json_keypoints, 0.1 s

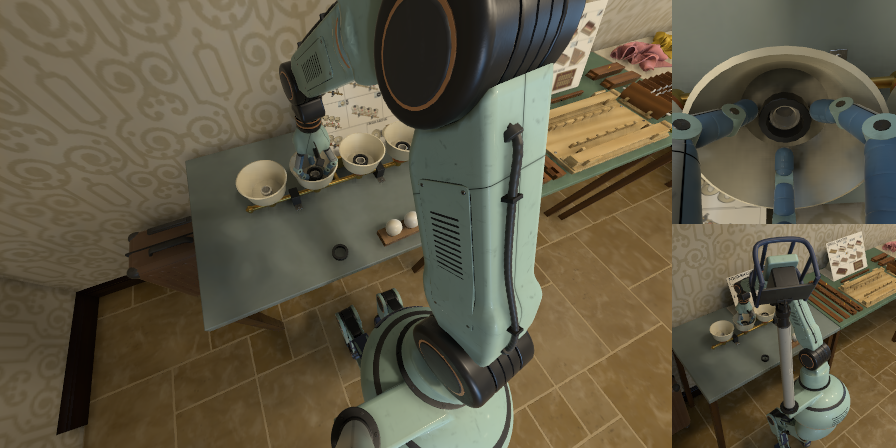R 481 74 119, -1 0 -100, 58 82 0, 50, tips 0 -33 146, 29 17 146, -28 17 147. Base. Head -22 62. Camera 37 186 625, 44 -18 -88, -38 -93 0
{"arm": {"points": [481.6, 74.0, 239.3, 460.6, 45.2, 119.5, 501.0, 102.7, 119.2], "thumb": [0.0, -33.3, 146.3], "index": [28.6, 16.5, 146.1], "middle": [-28.4, 16.8, 146.5]}, "base": [0.0, 0.0, 0.000], "head": [-0.385, 1.080]}

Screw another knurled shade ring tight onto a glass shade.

{"arm": {"points": [481.5, 74.3, 237.3, 476.2, 39.3, 117.5, 485.4, 108.6, 117.2], "thumb": [0.0, -32.5, 146.3], "index": [28.7, 16.6, 146.1], "middle": [-28.7, 16.1, 146.5]}, "base": [0.1, -0.1, 0.000]}
